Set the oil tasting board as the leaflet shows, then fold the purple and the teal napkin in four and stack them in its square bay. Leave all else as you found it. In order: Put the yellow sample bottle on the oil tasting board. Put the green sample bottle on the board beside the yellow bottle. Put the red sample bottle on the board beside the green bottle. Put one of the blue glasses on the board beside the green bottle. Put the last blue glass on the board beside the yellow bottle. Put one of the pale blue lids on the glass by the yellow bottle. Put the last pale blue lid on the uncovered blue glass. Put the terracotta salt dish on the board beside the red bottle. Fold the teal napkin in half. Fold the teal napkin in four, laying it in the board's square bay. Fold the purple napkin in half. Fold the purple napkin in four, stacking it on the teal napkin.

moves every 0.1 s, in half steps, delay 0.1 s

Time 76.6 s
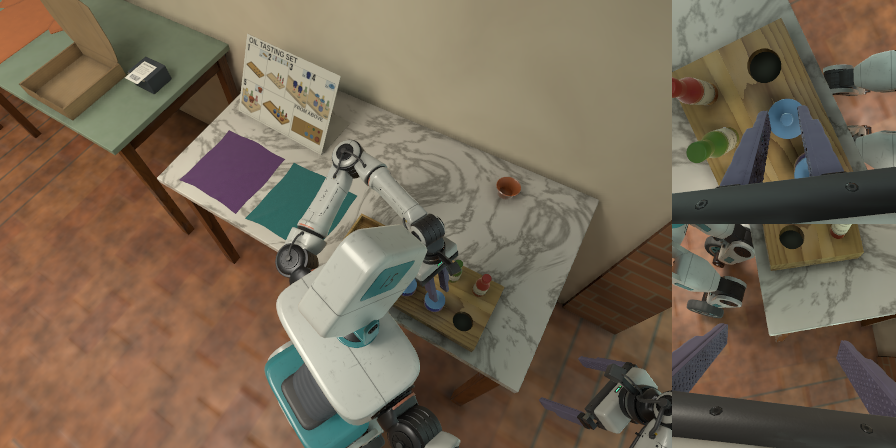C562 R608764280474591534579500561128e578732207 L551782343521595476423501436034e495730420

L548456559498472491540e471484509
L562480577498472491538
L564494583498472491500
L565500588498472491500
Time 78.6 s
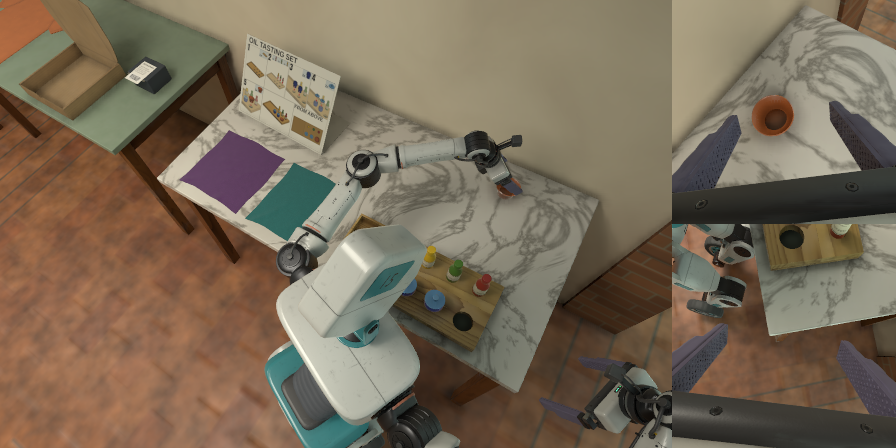C562 R608764280474591533579500561128e578732207 L618779433559579517523504403104e503738417

L526580531498468489500
L513570515498476491500
L505550505499486494500e500514502
L502526500501492496500
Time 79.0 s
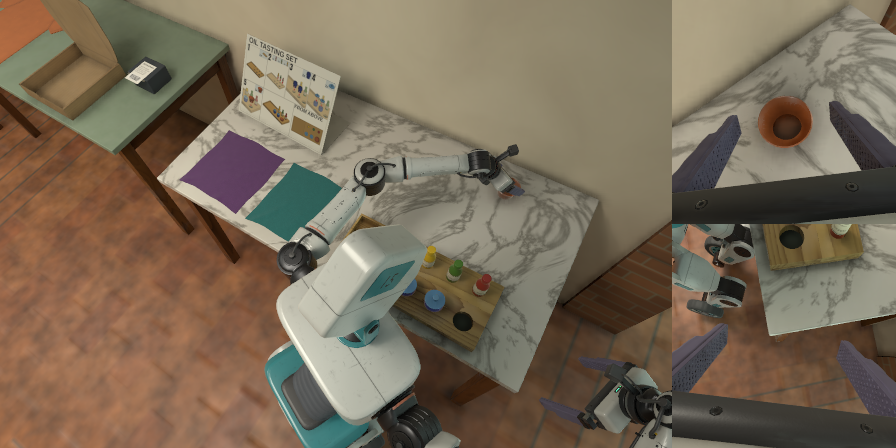C562 R608764280474591534579500561128e578732207 L622795439560575528542500409104e507745415

L500506498
hold
hold
L503516505500500500493
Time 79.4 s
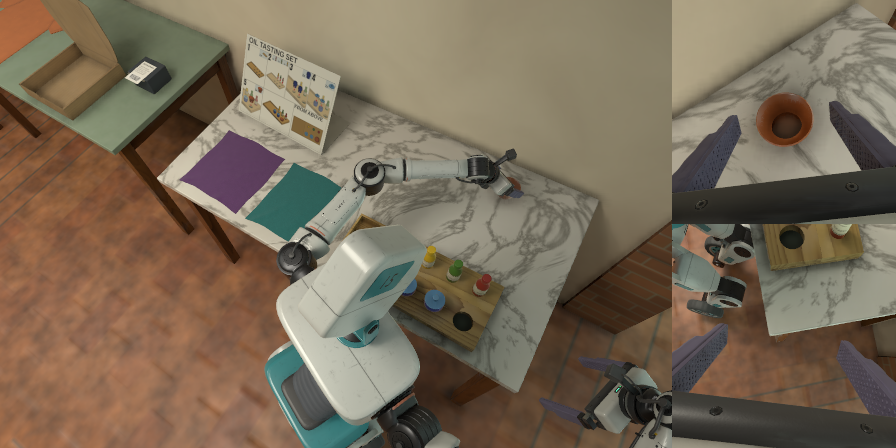C562 R608764280474591534579500561128e578732207 L622797439560574530545500411104e507745416

L508530508
L513538507
L517538506
L515532508
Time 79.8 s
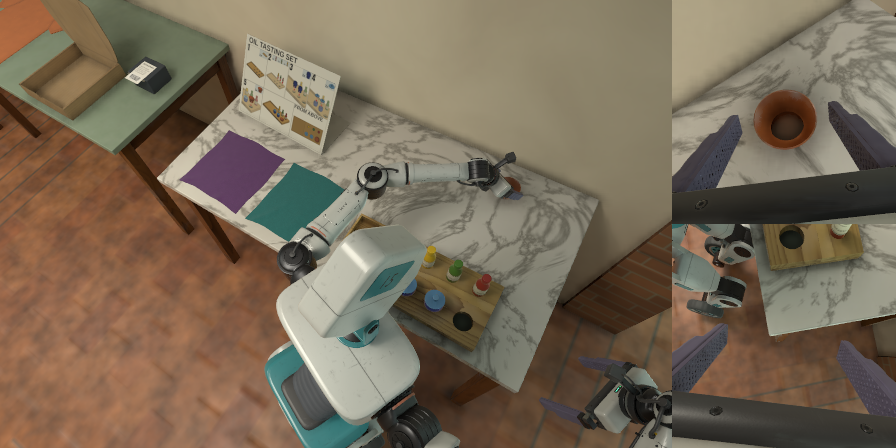C562 R608764280474591534579500561128e578732207 L624803441560574530545500411096e508749414

L513526505500500500495
L507514504
hold
L500498502500500500500
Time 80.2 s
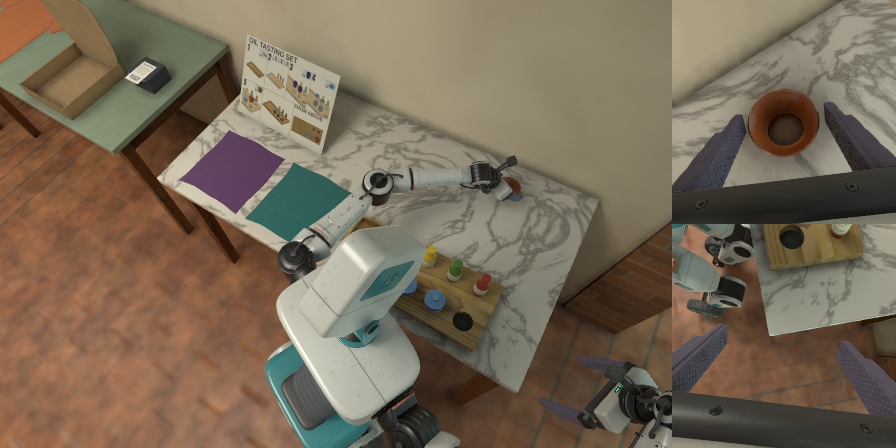C562 R608764280474591534579500561128e578732207 L627808441560574530545500410092e512752411

L500498502500500500493
hold
L500500500500500500493
hold
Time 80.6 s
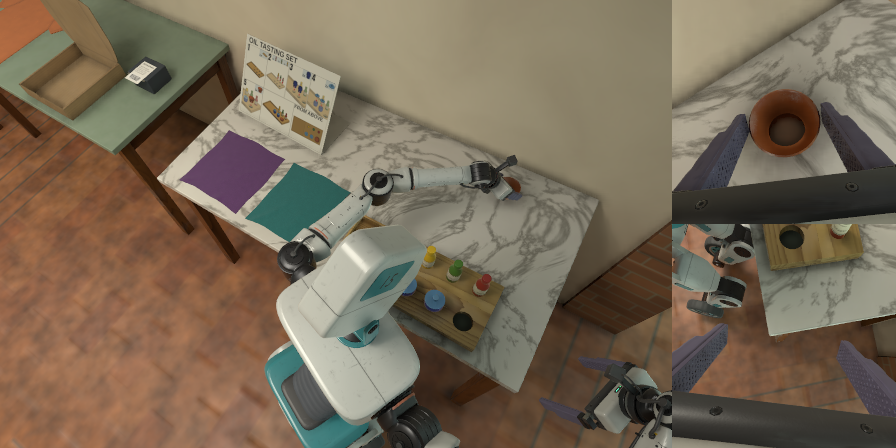C562 R608764280474591534579500561128e578732207 L626808442560574530545500410079e512752411

L500500500500500500493
hold
L500498500
L500480500
L499458498500502500500
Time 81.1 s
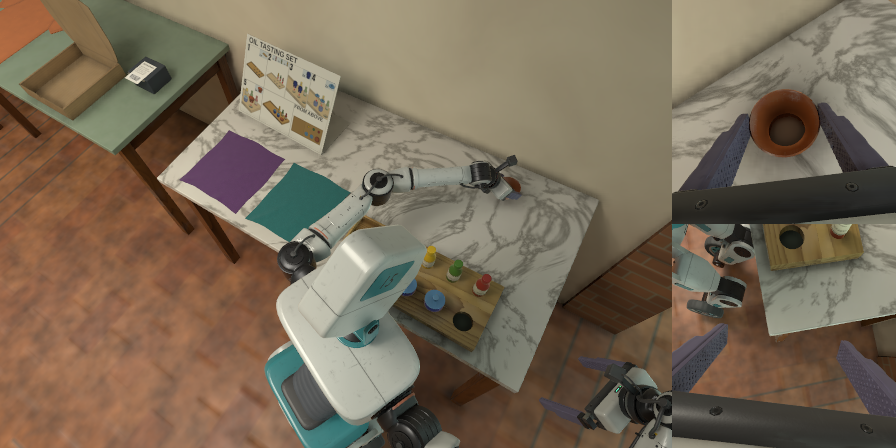C562 R608764280474591534579500561128e578732207 L626808442560574530545500410078e512752411

L492446490500504500500
L484444480500508500500
L471448460500520500500
L456452442500528500500
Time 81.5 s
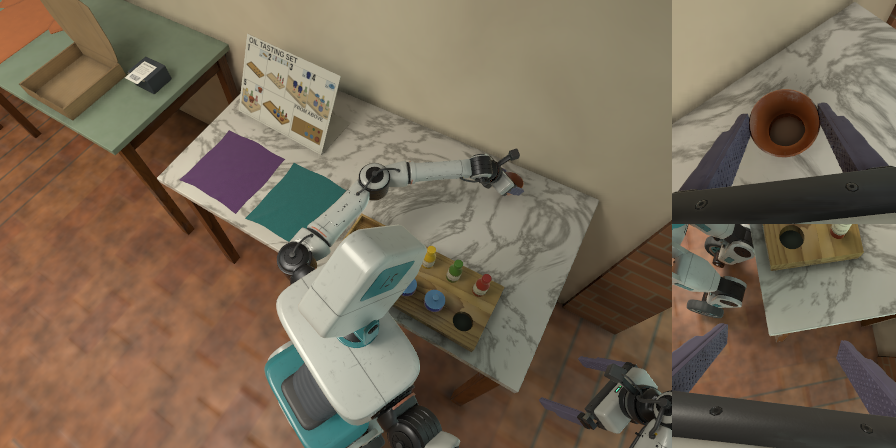C562 R608764280474591534579500561128e578732207 L625797439561574528541500409078e509747414

L449456430500532500500
L447458421498534501500
L448462416498534501500
L451466414500532502500
